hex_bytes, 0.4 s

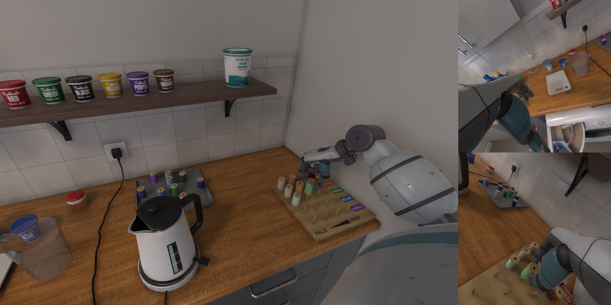R 310 518 634, 0 100 0, -72 0 70, 12, tips 21 35 153, 24 78 155, 9 56 79. L -604 305 -71, 0 100 0, 64 0 -77, 119, tips 21 14 152, 30 -130 154, 6 -130 154. Base. Head -39 32. Camera 632, 0 52 85, 100 0 0

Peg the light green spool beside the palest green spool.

8007FF84D800800800FFF800800800800800800800800800800800800800800800000800800800800800800800800800800800800800800
